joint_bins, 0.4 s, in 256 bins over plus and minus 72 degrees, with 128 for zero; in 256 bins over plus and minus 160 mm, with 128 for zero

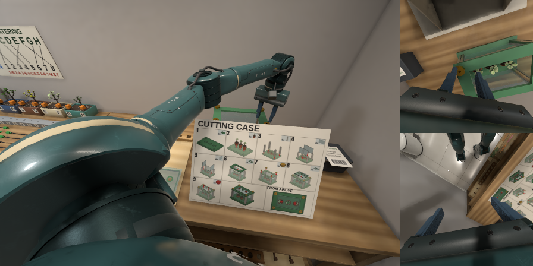R joints 131 39 -94 114 -52 97 -104, 330 -127 383, 0 0 -100, 0 100 0, 110. L joints 90 31 -81 42 -97 96 -154, 625 333 201, 0 1 -100, -26 97 1, 42. Torso joints 483. Base. Head 53 38. Camera 82 67 543, 47 62 -62, 80 -61 0

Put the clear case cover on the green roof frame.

128 128 128 128 128 128 128 255 126 162 132 169 132 133 174 96 128 128 128 128 128 128
